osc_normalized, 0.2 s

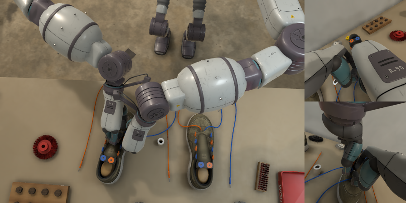R 845 -141 77, 25 12 -96, 96 -19 22, 4, tips 25 41 133, 27 75 136, 9 54 93. L 848 -105 75, -22 -19 -96, -98 5 21, 0, tips 24 -48 133, 28 -66 136, 8 -56 79. Base. Camera 980 5 1023, -27 -6 -96, -16 99 -1

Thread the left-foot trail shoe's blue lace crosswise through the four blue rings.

[0.008, 0.009, -0.018, 0.000, 0.000, 0.000, 0.94, 0.000, 0.000, 0.000, 0.000, 0.000, 0.000, 0.000, 0.000, 0.000, 0.001, -0.004, -0.006, 0.000, 0.000, 0.000, 1.00, 0.000, 0.000, 0.000, 0.000, 0.000, 0.000, 0.000, 0.000, 0.000, 0.000, 0.000, 0.000]
